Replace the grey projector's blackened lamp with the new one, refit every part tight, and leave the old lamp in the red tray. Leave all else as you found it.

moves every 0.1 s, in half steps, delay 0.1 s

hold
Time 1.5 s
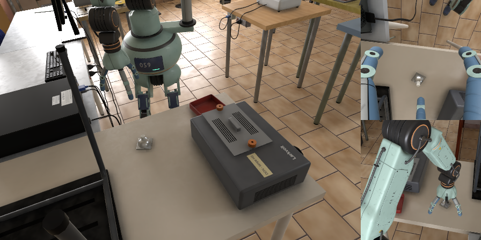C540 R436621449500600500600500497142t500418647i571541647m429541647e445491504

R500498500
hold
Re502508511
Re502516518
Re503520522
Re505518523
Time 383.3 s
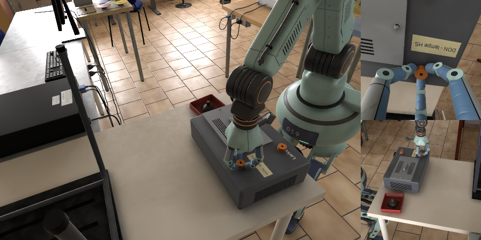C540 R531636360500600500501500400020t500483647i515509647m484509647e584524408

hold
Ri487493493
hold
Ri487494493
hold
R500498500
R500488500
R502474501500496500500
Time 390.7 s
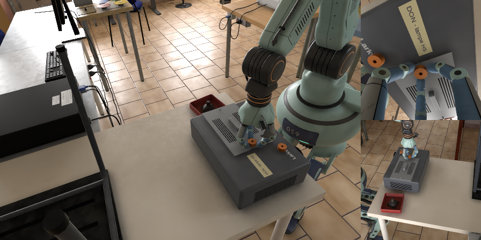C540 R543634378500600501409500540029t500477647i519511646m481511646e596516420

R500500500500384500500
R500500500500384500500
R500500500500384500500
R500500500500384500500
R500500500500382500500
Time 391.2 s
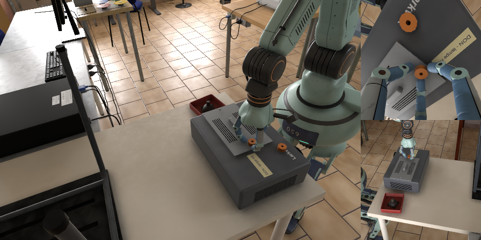C540 R543634378500600501416500446030t500477647i519512646m480512646e596516420

R500500500500384500500
R500500500500386500500
R500500500500386500500
R500500500500382500500
R500500500500382500500
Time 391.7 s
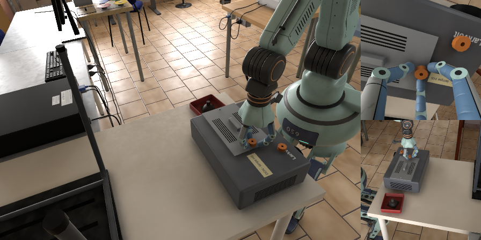C540 R543634378500600500511500401030t500477647i519512646m480512646e596516420

R500500500500384500500
R500500500500384500500
R500500500500386500500
R500500500499392502500t500506499i497498500m504498500
R500500500499416502500t500506499
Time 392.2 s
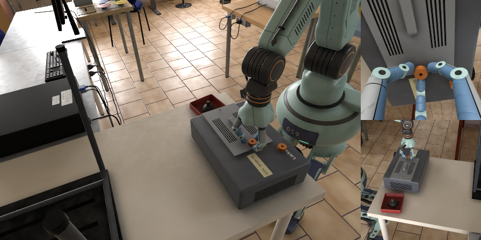C540 R543634378501600500597500476030t500477647i519512646m480512646e596516420

R500500500500442500500t500505500i497498500m504498500
R500500500500468500500i496498500m504498500
Rt500499500i496498500m504498500
R500500500500504500500i496498500m500500499
R500500500500518500500t500507497i495497497m507496496
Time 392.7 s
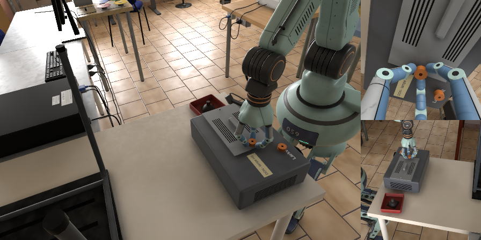C540 R543634378500600500597500524021t500481647i516509647m484510647e596516420

R500500500500548500500t500513495i487493493m514492492
R501500498500576500500i487493492
R501500498500596500500
R500498500500610500500t500511495i485493492m514490492
R500498500500614500500t500513494i483492491m516489491
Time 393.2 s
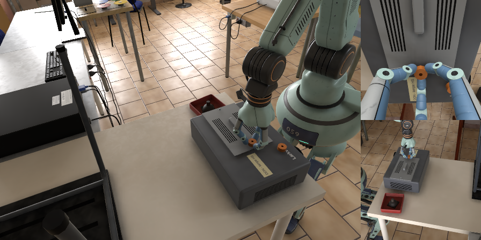C540 R543634378500600500595500470018t500483646i515508646m485510646e596516420

R500500500500616500500t500514493i481491489m518488489
R500500500500616500500i481492489
R498498499500618500500
R498498499500616500500m517487489
R498500499498618499500
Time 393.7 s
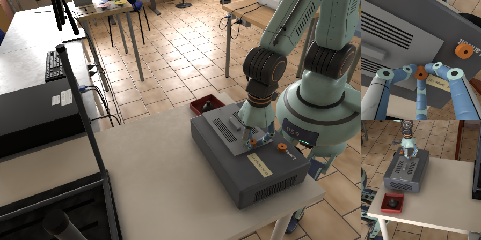C540 R543634378500600501528501404018t500484646i515508646m485510646e596516420

R498498499498618499500
R497498501500614500500
R497500501500614500500
R497498501500616500500
R497498501500618500500
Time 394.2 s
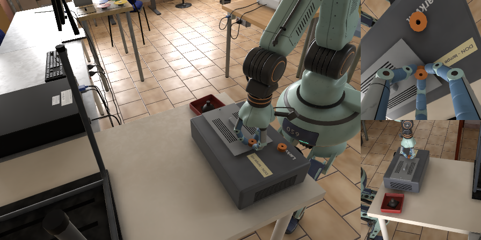C540 R543634378500600501419500441018t500484646i515508646m485510646e596516420

R499500502500616500500
R499498502500616500500i481493490
R499498502500616500500
R499500504500618500500
R499498504500616500500
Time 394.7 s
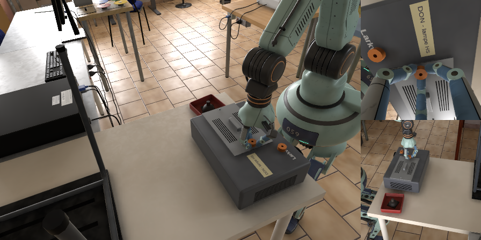C540 R543634378500600501407500536018t500484646i515508646m485510646e596516420

R501498503500616500500
R501500503500616500500
R501498503500610500500
R501498503502602501500
R501500503502580501500
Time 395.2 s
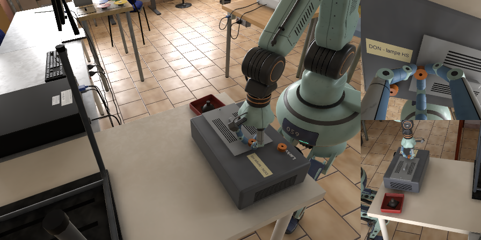C540 R543634378500600500500500600018t500483646i515508646m485509646e596516420

R502498501500556500500
R502498501500530500500
R502498501500510500500
Rt500515492i481494490
hold
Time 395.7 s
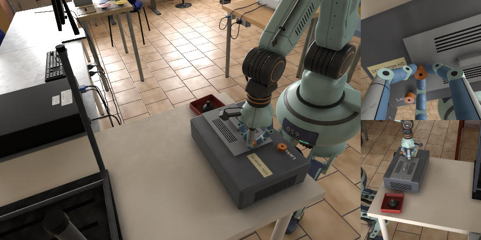C540 R543634378500600501544500590018t500483646i515508646m485509646e596516420

R500498500500498500500t500511495i486495493m513491493
R502498501500492500500t500504499i495498498m505497498
R502500501500482500500t500499500i501500500m499500500
R502500501500460500500t500497500i503501500m498502500
R500500500500434500500t500496500i503502500m497502500
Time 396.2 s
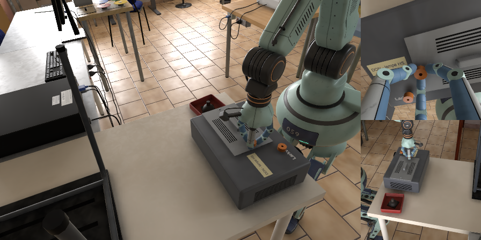C540 R543634378500600500540500592019t500483647i515509646m484509646e596516420

R500500500500408500500
R500500500500390500500i502501500m499501500
R500500500500386500500t500499500m499500500
R500500500500384500500t500499500i501500500m499500500
R500500500500384500500i501501500
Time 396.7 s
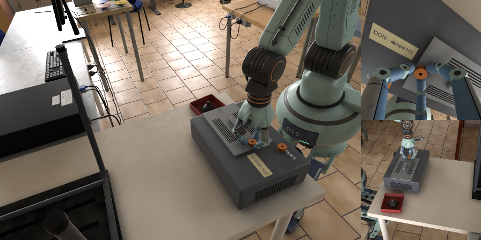C540 R543634378500600500453500588027t500478647i518511646m481511646e596516420

R500500500500384500500t500499500
R500500500500384500500
R500500500500384500500
R500500500500384500500
R500500500500384500500
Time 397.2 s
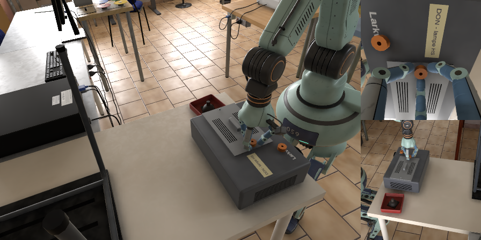C540 R543634378500600500400500498029t500477647i519512646m481511647e596516420

R500500500500384500500
R500500500500384500500
R500500500500382500500
R500500500502382501500
R500500500502384501500
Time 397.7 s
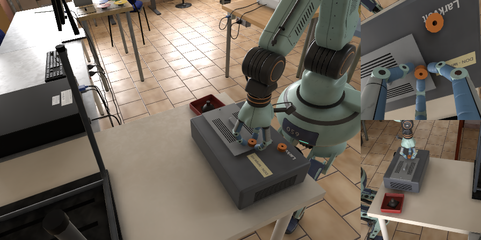C540 R543634378500600500457500410029t500477647i519512646m481511647e596516420

R500500500500382500500
R500500500500384500500
R500500500500384500500
R500500500500384500500
R500500500500384500500
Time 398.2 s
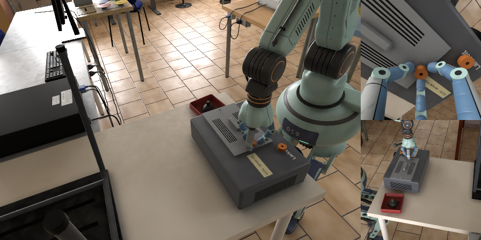C540 R543634378500600501562501422029t500477647i519512646m481511647e596516420

R500500500500386500500
R500500500500392500500t500505500i497498500m504498500
R500500500500416500500
R500500500500442500500t500505500i497498500m504498500
R500500500500468500500t500505500i496498500m501500500
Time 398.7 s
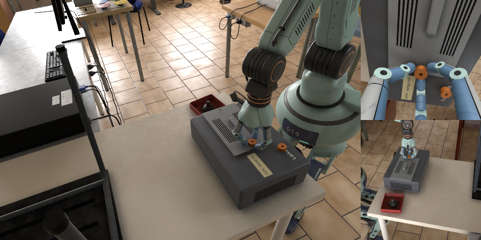C540 R543634378500600501600500510024t500481647i518511646m482510647e596516420

R502500501500488500500t500501500i496498500
R502500501500504500500t500503499i497498499m504497498
R500500500500520500500t500508495i491494495m511493494
R500500500500548500500t500512494i488492493m515491492
R500500500500576500500m513491493
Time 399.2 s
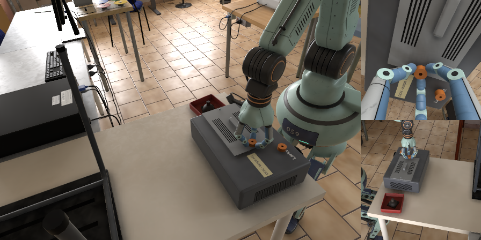C540 R543634378500600501598500518020t500482647i515509646m484510646e596516420

R500500500500596500500
R500500500500608500500t500512495i488493493
R500498500500616500500t500513494i486492492m514489492
R500498500500616500500t500515493i484491491m516488491
R500500500500616500500t500515492i484490490m517487490
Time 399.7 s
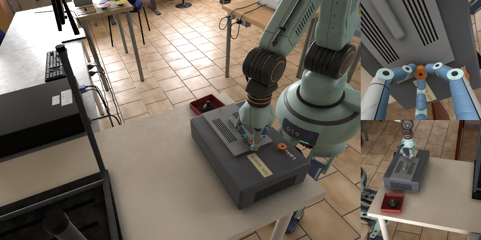C540 R543634378500600501581500441018t500483646i515509646m485510646e596516420

R499500502500616500500
R499498502500618500500m516487490
R500498500500618500500
R500500500500616500500
R499498502500616500500
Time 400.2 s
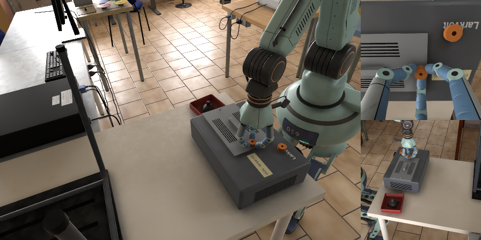C540 R543634378500600501472501404018t500483646i515509646m486510646e596516420

R499498502500616500500
R499500502500616500500
R499498502500616500500
R500498500500616500500
R500500500500618500500i483491490m514486490
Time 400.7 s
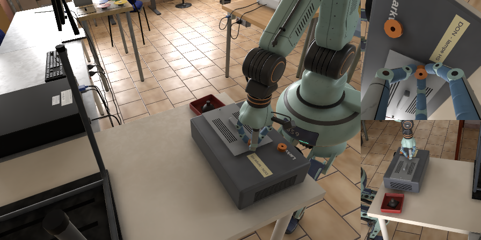C540 R543634378500600501402500481018t500483646i515508646m486509646e596516420

R499498502499618502500
R499498502499616502500
R500500500500616500500
R500498500498614499500
R500498500500614500500
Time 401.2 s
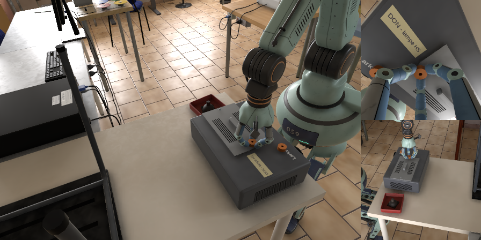C540 R543634378500600501440499580018t500483646i514509646m485508646e596516420

R500498500500610500500
R500498500500602500500
R500498500500580500500
R500498500500556500500i485490490
R500498500500530500500
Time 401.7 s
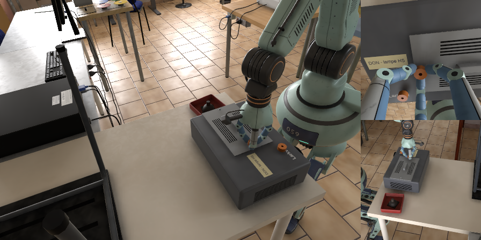C540 R543634378500600500531499595018t500483646i514509646m485508646e596516420

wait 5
Ri486489491
hold
hold
R498496499501494503500t500508497i492494496m508493496
R498496499499484502500t500501500i499500500m501500500
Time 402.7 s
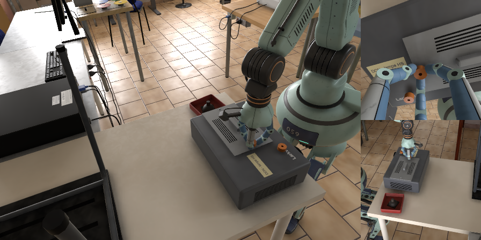C540 R543634378500600500543499590018t500483646i514508645m485508646e596516420

R500498500500460500500t500498500i502501500m499501500
R500498500500434500500t500496500i504501500m497502500
R500500500500408500500t500497499
R500500500500392500500
R500500500500386500500t500499500
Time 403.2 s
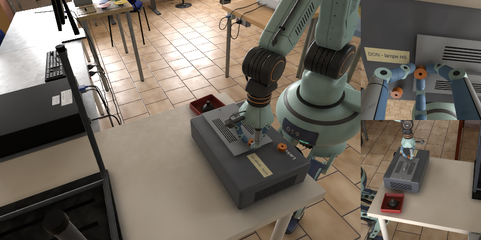C540 R543634378500600500505500600024t500480647i517510646m482510647e596516420

R500500500500386500500t500499500i501501500m499501500
R500500500500384500500
R500500500500384500500t500499500i501501500
R500500500500384500500
R500500500500384500500i501500501
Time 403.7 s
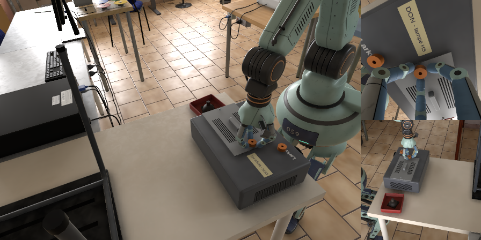C540 R543634378500600500409500541028t500478646i519511646m480511647e596516420

R500500500500382500500
R500500500502382501500
R500500500502384501500
R500500500500384500500
R500500500500384500500
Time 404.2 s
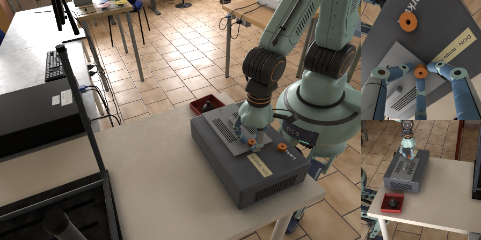C540 R543634378500600501423500436029t500477646i520511647m480511647e596516420

R500500500500382500500
R500500500500384500500
R500500500500384500500
R500500500500384500500
R500500500502384501500
